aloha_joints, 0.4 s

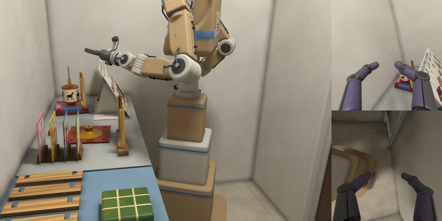R joints -45 1 11 95 -12 -27 76, 114 -332 739, 40 -1 -92, 25 -96 12, 69, tips 0 -43 146, 0 42 147. L joints -23 36 -11 128 2 0 103, 404 225 1155, 89 -45 8, -42 -88 -24, 36, tips 0 26 145, 0 -26 147. Torso joints 657. Base. Camera -214 1461 1341, 21 -92 -32, -97 -23 2
[-0.408, 0.622, -0.184, 2.236, 0.034, -0.006, 1.791, 0.28, 0.000, 0.026, 0.145, 0.000, -0.026, 0.147, -0.785, 0.022, 0.195, 1.662, -0.201, -0.465, 1.330, 0.54, 0.000, -0.043, 0.146, 0.000, 0.042, 0.147, 0.657, 0.000, 0.000, 0.000]

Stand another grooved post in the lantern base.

[-0.410, 0.623, -0.183, 2.236, 0.034, -0.005, 1.792, 0.28, 0.000, 0.026, 0.145, 0.000, -0.026, 0.147, -0.786, 0.021, 0.194, 1.663, -0.200, -0.465, 1.328, 0.55, 0.000, -0.043, 0.146, 0.000, 0.043, 0.147, 0.657, -0.007, 0.008, 0.006]
